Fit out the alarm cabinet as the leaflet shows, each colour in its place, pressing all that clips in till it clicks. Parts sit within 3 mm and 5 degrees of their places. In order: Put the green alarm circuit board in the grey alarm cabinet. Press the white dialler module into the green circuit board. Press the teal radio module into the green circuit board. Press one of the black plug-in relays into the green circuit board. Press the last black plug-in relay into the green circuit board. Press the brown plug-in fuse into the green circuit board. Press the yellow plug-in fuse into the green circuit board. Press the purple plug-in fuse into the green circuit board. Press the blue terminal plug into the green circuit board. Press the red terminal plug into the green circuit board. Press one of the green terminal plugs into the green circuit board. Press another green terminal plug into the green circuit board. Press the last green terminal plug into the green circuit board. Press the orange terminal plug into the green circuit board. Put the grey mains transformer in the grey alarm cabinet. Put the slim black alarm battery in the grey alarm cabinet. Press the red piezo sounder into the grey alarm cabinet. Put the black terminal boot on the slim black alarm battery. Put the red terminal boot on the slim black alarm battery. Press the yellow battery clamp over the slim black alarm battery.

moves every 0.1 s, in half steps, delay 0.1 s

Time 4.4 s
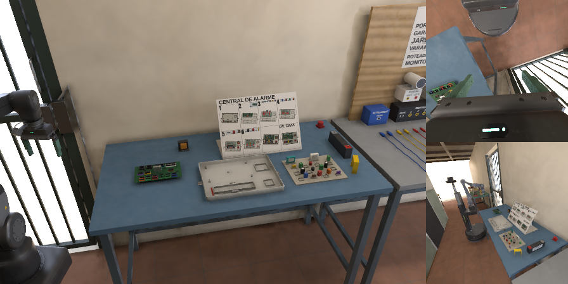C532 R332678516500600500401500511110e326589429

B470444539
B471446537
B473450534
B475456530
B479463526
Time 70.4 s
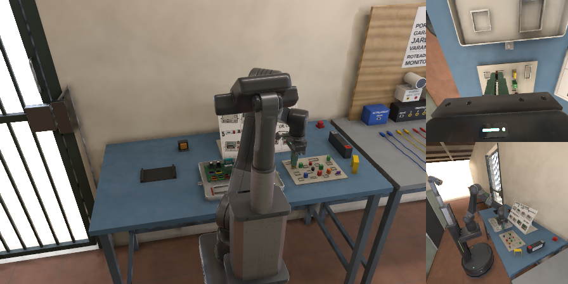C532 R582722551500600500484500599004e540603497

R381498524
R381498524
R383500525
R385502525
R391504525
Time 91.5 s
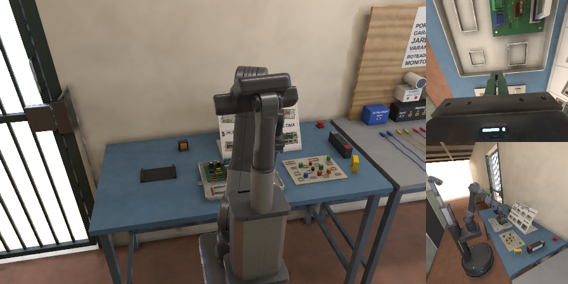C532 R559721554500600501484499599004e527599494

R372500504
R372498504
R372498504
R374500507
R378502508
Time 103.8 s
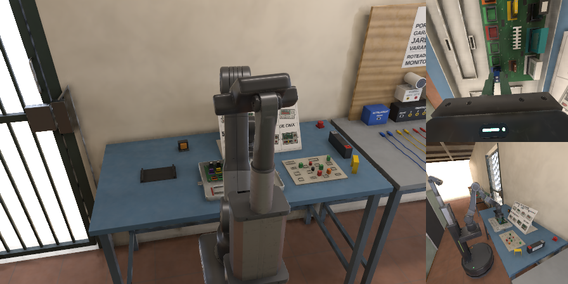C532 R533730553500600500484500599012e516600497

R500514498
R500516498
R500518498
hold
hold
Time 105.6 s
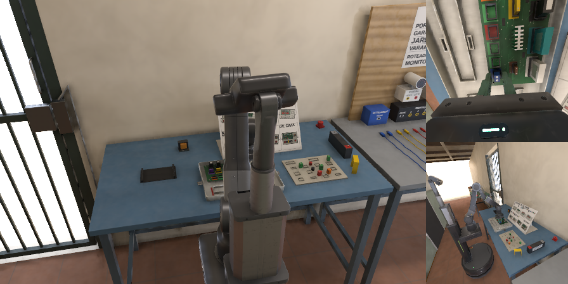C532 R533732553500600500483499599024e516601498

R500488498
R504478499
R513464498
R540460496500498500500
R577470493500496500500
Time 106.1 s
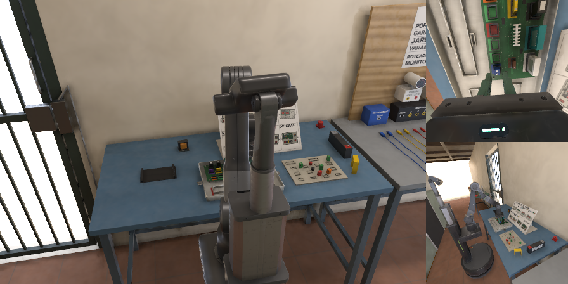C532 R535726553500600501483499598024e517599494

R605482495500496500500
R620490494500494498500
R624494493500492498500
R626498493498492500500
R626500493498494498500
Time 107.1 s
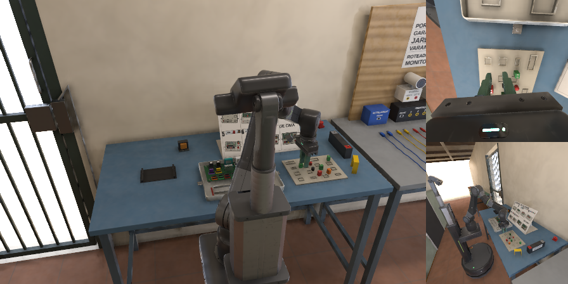C532 R601723550500600500471499596024e546606499

R579512494500496498500
R552518496
R527518497
R508514500
R500508500
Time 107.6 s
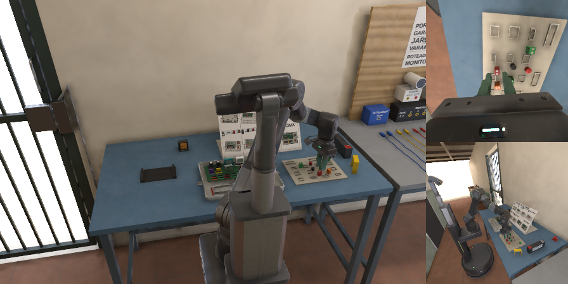C532 R617727549500600500468500595024e558613502

R498502498500498500500
R498500498
hold
hold
hold
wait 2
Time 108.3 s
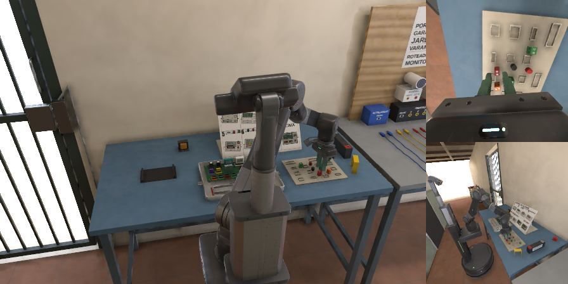C532 R617728550500600500468500595024e559614503

R496496499
hold
R498498498
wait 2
R498506500500502500500
R498514498
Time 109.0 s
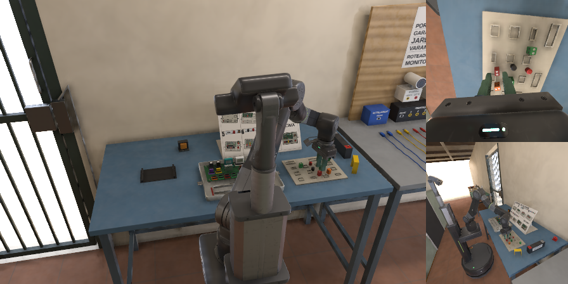C532 R617728550500600500468500595024e559614503

R498524498
R498526498
R496522499
R498514500
hold
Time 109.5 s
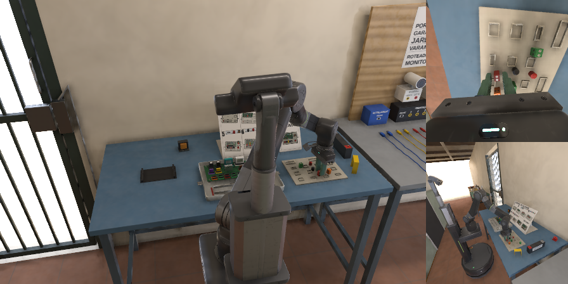C532 R617734550500600500468500595024e560616505

hold
hold
R498498498500500500476
hold
hold
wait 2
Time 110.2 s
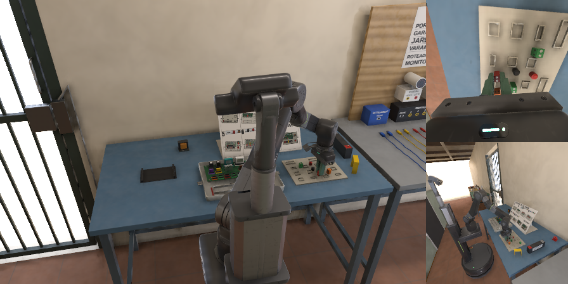C532 R617735550500600500468500595012e561617506

hold
R498494498
R498486498
R486470497
R467448499500502500500
R437444499500504500500
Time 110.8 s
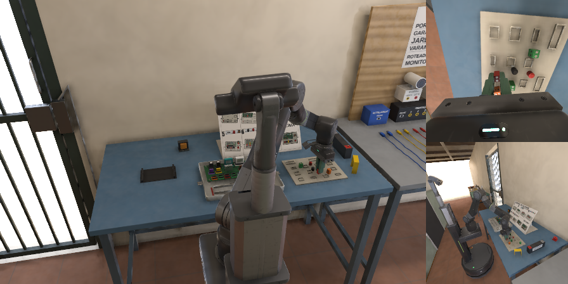C532 R615730549500600500469500595012e559615504

R402456498500504500500
R380474500500504500500
R370486498500506500500
R370494498500506500500
R370498498500506502500
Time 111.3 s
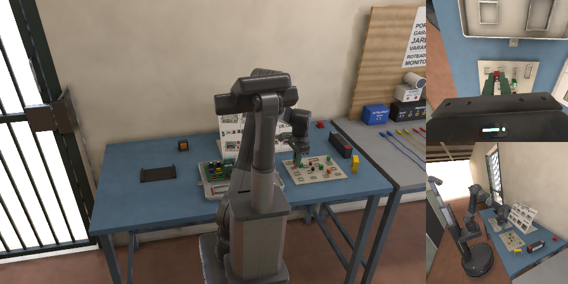C532 R585722550501600500473500596012e541603497

R369500500500506502500
R371500500
R370498498500504502500
R370498498500506502500
R371500500502506502500
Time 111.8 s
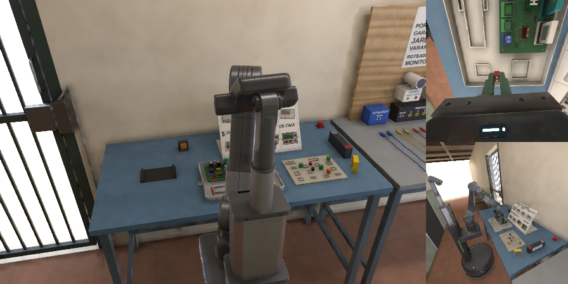C532 R549721550501600500478500598012e524598491

R373500501502506502500
R380502500500506502500
R390506500
R412514500500504502500
R441520500
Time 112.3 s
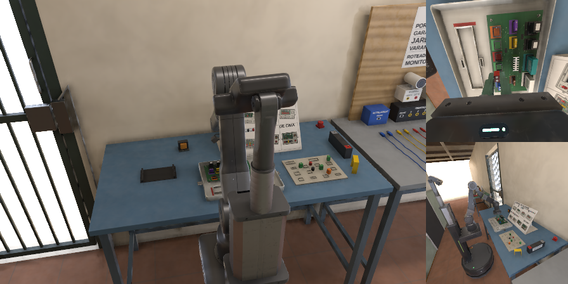C532 R517723550500600500483500598012e511596487

R467520499
R488516500
R498510500
hold
hold
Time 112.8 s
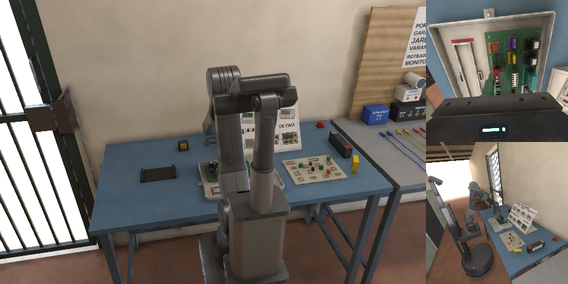C532 R510727550500600500484500599012e507598490

hold
hold
hold
R502500498
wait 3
R500508500
R500518500502500498500
R500520498
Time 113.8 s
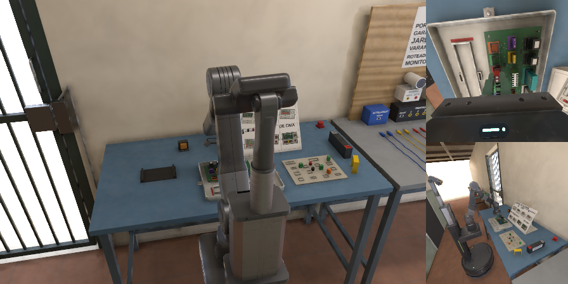C532 R511728550500600500484500599012e507598491

R500518498
R500518498
R500518498
R500516498
hold
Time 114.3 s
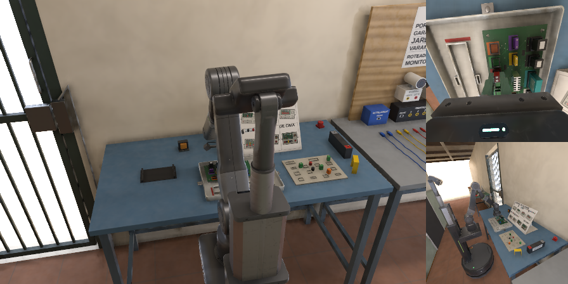C532 R511732550500600501484499599012e506599494

hold
R500504498
R500498498
R500496498
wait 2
R500496498500500500514
R500496498500500500512
hold
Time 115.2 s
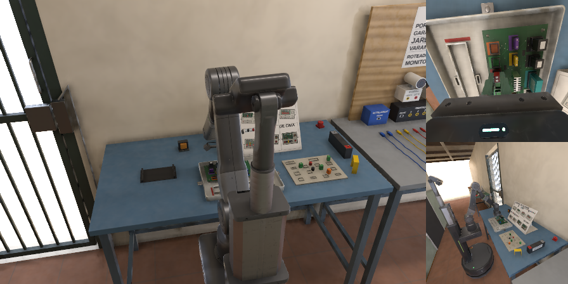C532 R511732550500600500484500599012e506599494

hold
hold
hold
R500496500
R500490500
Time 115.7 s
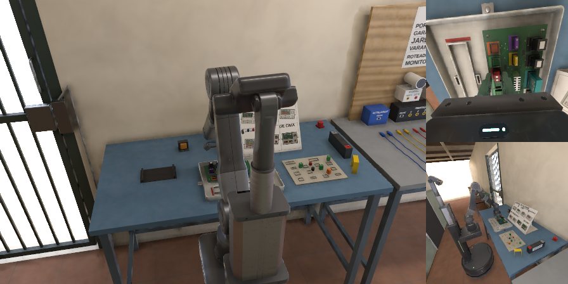C532 R511732550500600500484500599024e506599494

R504478499
R515462499
R540460502
R576470506
R604480509500498500500
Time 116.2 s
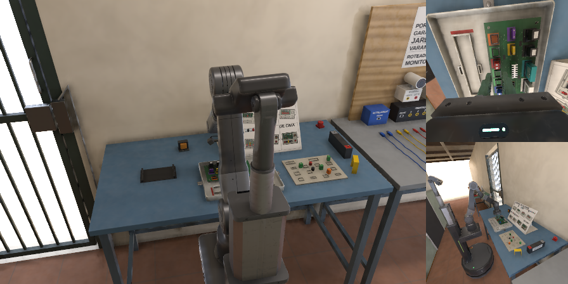C532 R517724550500600501484499599024e509597489

R618490512
R624496513500498500500
R624500511
R625500509
R627500510500498498500
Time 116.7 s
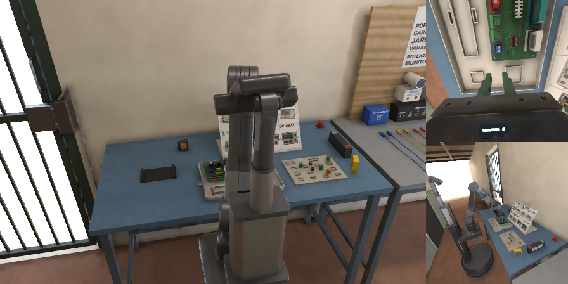C532 R550722554499600501482499598024e522598492

R626500512
R624500511
R624500511498498498500
R624500511
R622500511500498498500
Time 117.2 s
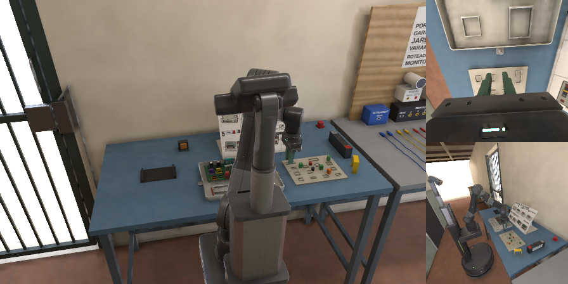C532 R585722557499600500481500598024e539604500

R620500510
R612504511
R600508508
R578512506
R550518504500498498500
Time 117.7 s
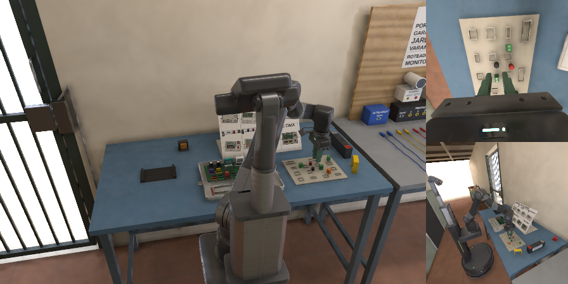C532 R617724560500600500480500598024e557615507

R526518501
R511514498
R500506498
hold
hold
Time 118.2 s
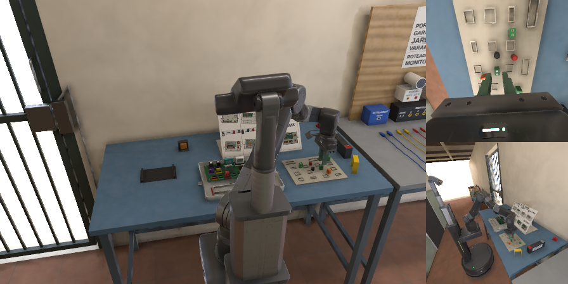C532 R622728561500600500479500598024e562620509

hold
R498500498
hold
R498506498
R498514498500502500500
R498524498
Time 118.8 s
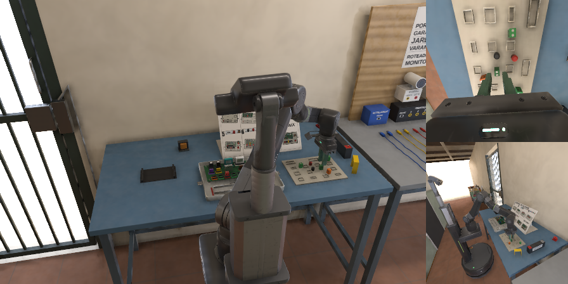C532 R622729561500600500479500598024e562620510

R498526498
R498520498
R498512498
hold
R498500500
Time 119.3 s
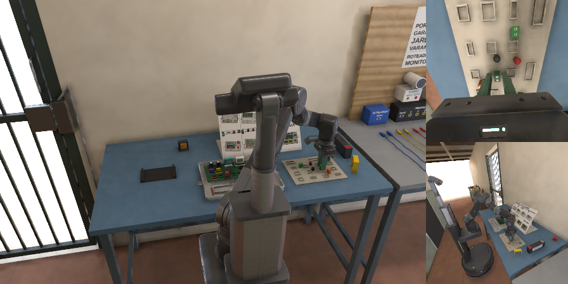C532 R622735561500600500480500598024e563623512

hold
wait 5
R498496498
hold
hold
hold
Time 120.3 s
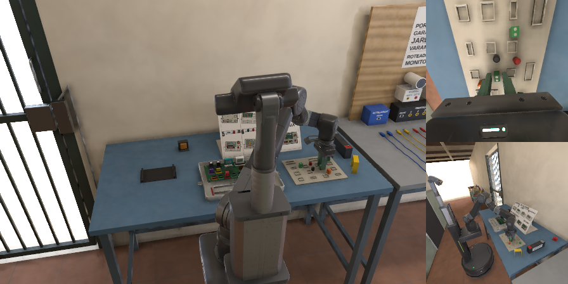C532 R622734561500600500480500598024e563623512

R498498498500500500476
hold
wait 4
R498496498
R498490498
R491472496
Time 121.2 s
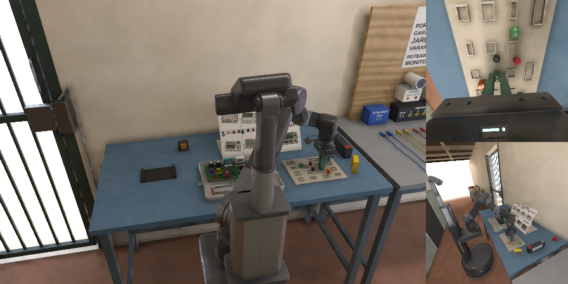C532 R622734561500600500480500598012e563623512

R476450495
R448444493
R412454490500502500500
R390468490
R382482488
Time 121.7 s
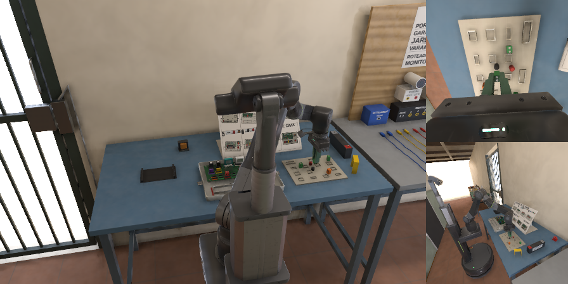C532 R610724560501600500481500598012e554614506

R378492487500502502500
R378496487
R378498487
R378500487
R378498487500502502500
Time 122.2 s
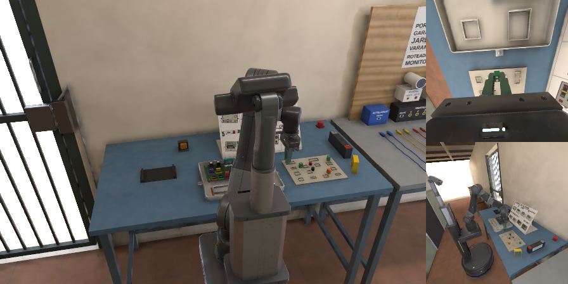C532 R577721557501600500482500598012e536603499

R378498487
R380498488
R382500488502502500500
R390504488
R402506490
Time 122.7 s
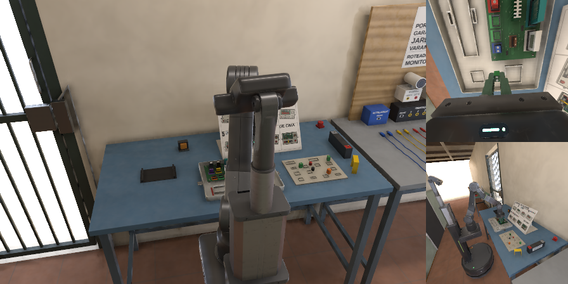C532 R543721554501600500483500599012e520598492

R426512493500500502500
R452520496
R474520497
R490514498
R498508500
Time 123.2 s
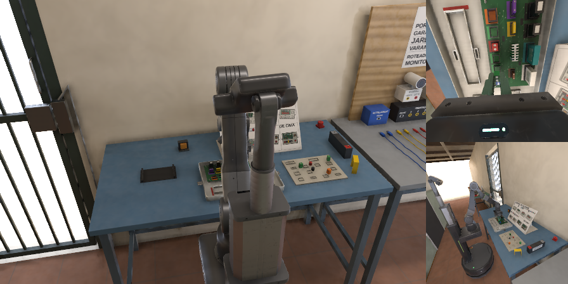C532 R526726552500600500484500599012e513598492

hold
hold
R500498498
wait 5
R500500500
hold
R500500498
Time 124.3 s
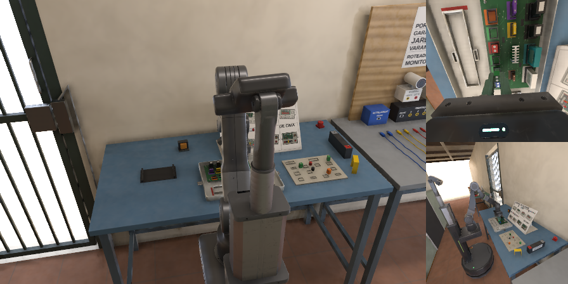C532 R525727552500600500484500599012e513598493

hold
hold
R500508498
R500518498
R500520500
R500520500
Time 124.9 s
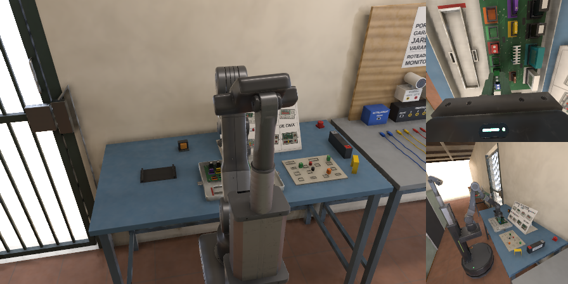C532 R525730552500600500484500599012e513599494

R500518498
R500516498
R500514498
R500510498
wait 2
R500502498
R500498498
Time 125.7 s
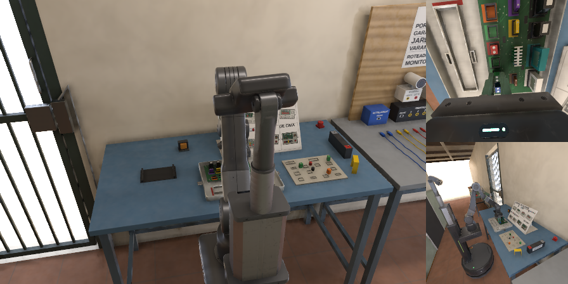C532 R525732552500600501483499599012e513600497

R500496498
hold
hold
R500496498500500500514
R500496498500500500512
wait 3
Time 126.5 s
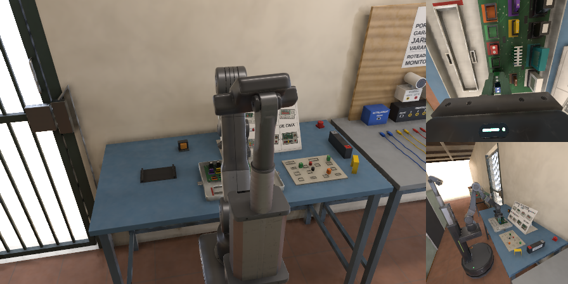C532 R525732552500600500484500599014e513600497

hold
R498496498
R498488498
R506476499
R516464503500496500500
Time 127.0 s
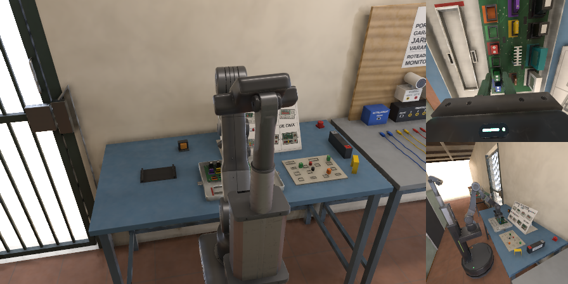C532 R525731552500600500484500599024e513599496

R541462508500484500500
R576470518500472500500
R603482523500462500500
R617492528500458500500
R623496529500456500500
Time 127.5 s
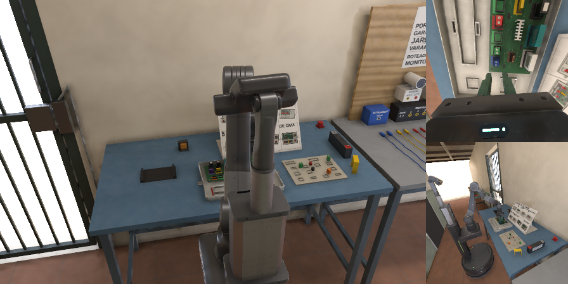C532 R541723556499600500464500593024e520599494

R625498528500454498500
R623500527500454498500
R623500529500454498500
R623500529500454498500
R623498527500454498500
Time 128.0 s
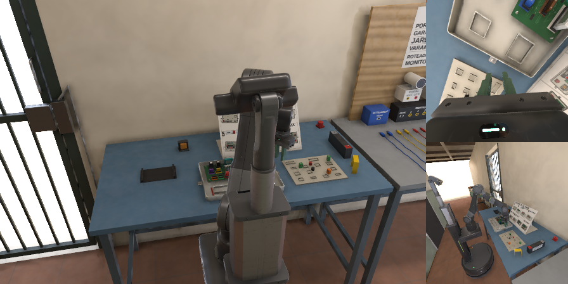C532 R576722564499600500428499569024e536606504

R623498527500456498500
R621498527500456498500
R619500527500454498500
R617500528500456498500
R609502526502460498500
